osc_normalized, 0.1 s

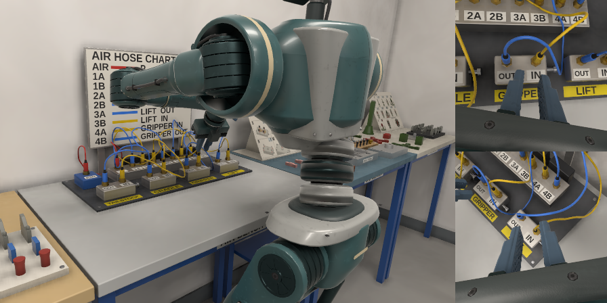R 502 -259 211, 32 46 -83, 82 -57 0, 23. L 463 -72 123, 56 -15 -82, -24 -97 1, 20. Base. Camera -397 653 408, 69 -68 -25, -69 -72 6

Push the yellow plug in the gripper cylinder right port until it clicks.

[-0.132, -0.003, 0.002, 0.000, 0.000, 0.000, 0.58, 0.022, -0.025, -0.033, 0.000, 0.000, 0.000, 0.64, 0.000, 0.000, 0.000]
